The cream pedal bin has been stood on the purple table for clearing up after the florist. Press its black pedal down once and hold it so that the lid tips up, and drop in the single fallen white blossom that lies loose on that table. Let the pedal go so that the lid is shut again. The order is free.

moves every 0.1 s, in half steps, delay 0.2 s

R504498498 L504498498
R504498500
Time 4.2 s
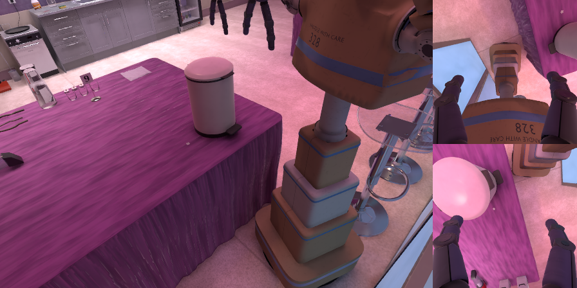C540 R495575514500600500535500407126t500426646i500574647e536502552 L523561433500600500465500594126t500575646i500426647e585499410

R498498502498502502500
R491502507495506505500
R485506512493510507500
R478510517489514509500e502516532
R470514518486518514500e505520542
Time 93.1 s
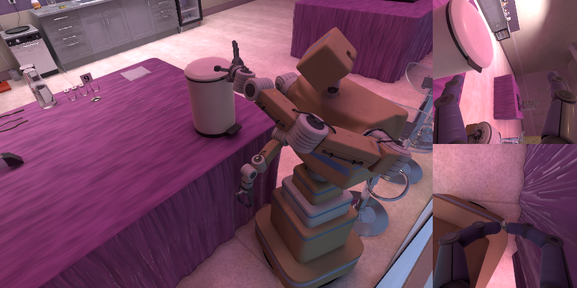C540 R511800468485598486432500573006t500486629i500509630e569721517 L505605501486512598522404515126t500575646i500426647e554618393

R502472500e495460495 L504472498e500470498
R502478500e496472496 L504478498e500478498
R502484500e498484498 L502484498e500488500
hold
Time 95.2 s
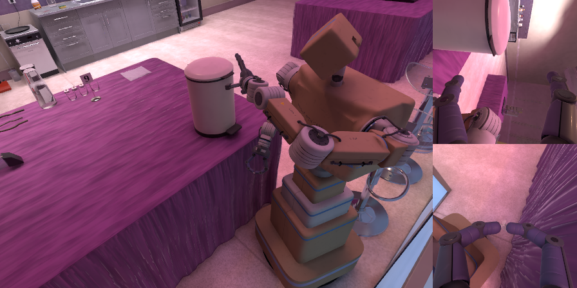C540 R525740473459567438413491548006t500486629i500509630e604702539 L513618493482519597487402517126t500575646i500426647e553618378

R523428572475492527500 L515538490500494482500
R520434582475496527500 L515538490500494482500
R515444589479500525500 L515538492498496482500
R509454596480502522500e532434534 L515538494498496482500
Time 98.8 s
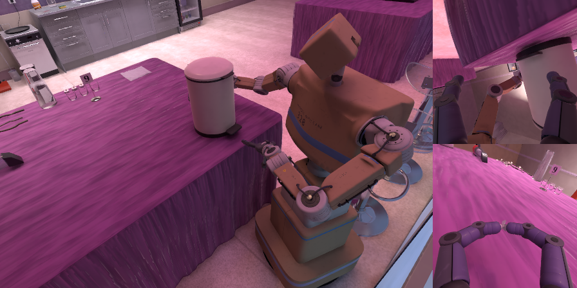C540 R435704603403522488482474595006t500486629i500509630e550678582 L532704486484542589403479492126t500575646i500426647e561672370

hold
hold
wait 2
R504494498e502494504
R506494497
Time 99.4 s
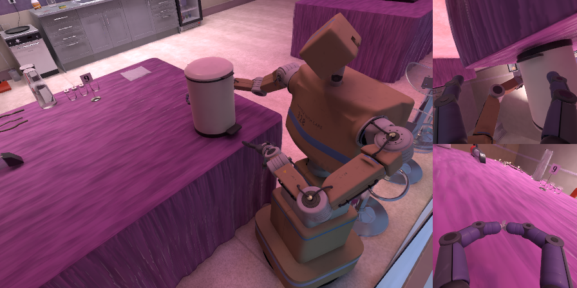C540 R433704602403521489483475595006t500486629i500509630e548679580 L533705486484542590402480492126t500575646i500426647e562672370

hold
hold
R504496498
hold
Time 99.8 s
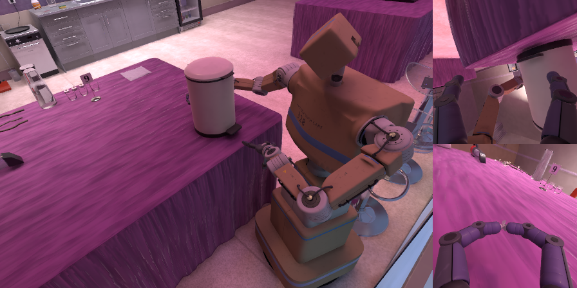C540 R433704602403522489483475595006t500486629i500509630e549679581 L533704486484542590402480492126t500575646i500426647e562672370

R505494491
R508494479
R511496473
R512496468
R512496468
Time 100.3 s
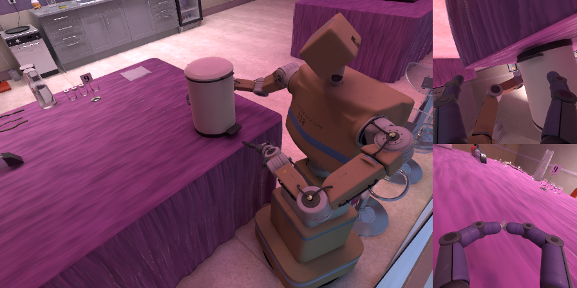C540 R434704599403521489483475595006t500486629i500509630e550680580 L533704486484542590402480492126t500575646i500426647e562672370

R514496468
R516496466
R518496464 L502496500500498500500
R521496457
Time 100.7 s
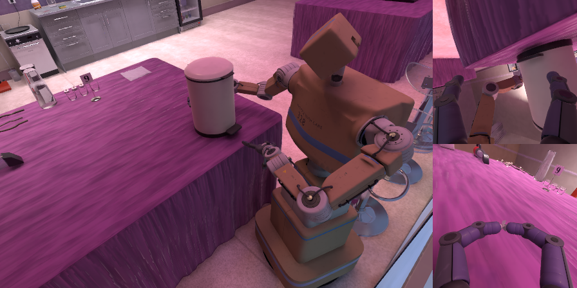C540 R436704593403522489484475595006t500486629i500509630e555685578 L533704486484542590402480492126t500575646i500426647e562672370

R523496455 L504498496500500500500
R521496455500506502500 L504498496
R521496457
R521498457500506500500
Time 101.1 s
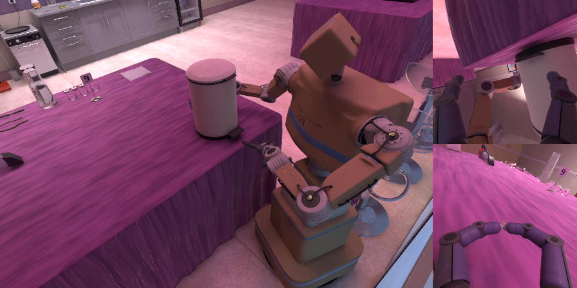C540 R439704586403522486481476595006t500486629i500509630e560689576 L533704486484542589402480492126t500575646i500426647e562672370

R519498457
R519498457500506500500
R519498457
R516496466
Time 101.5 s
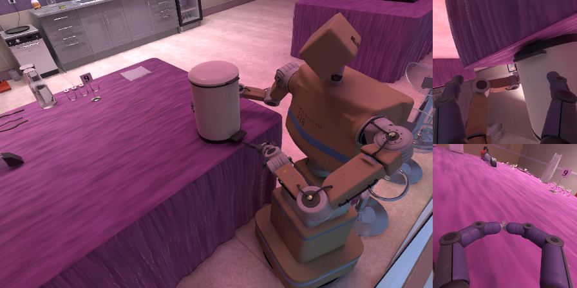C540 R443704577403521487482476595006t500486629i500509630e565693572 L533704486484542589402480492126t500575646i500426647e562672370

hold
hold
R504498496
hold
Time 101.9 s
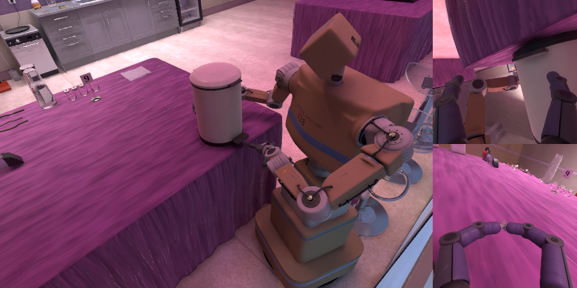C540 R445704573403521487482476596006t500486629i500509630e568695569 L533704486484542589402480492126t500575646i500426647e562672370

hold
hold
hold
hold
hold
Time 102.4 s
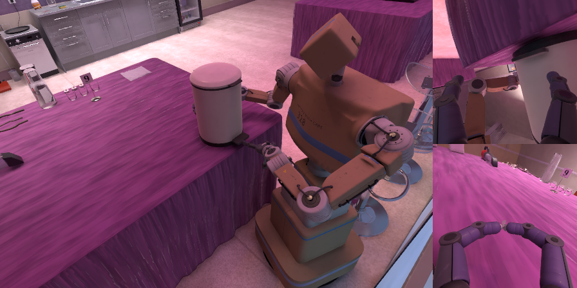C540 R446704573403521488483476596006t500486629i500509630e568696569 L533704486484542589402480492126t500575646i500426647e562672370

R498496514 L497502523
R498492532500500500500 L489508546500502500500
R509480543498496500500 L487512558
R525464541498490502500 L487514560500502500500
R546444535496484502500 L490514554500502502500
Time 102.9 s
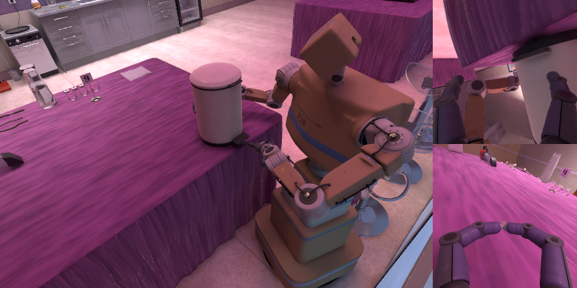C540 R445704576403521488483476596006t500486629i500509630e567695570 L531706491485542590402480493126t500575646i500426647e560673375

R564428531494478503500 L493516545500502502500
R573422520495476505500 L497518525
R576416513495474507500 L499522508
R577418503493474507500 L502520500
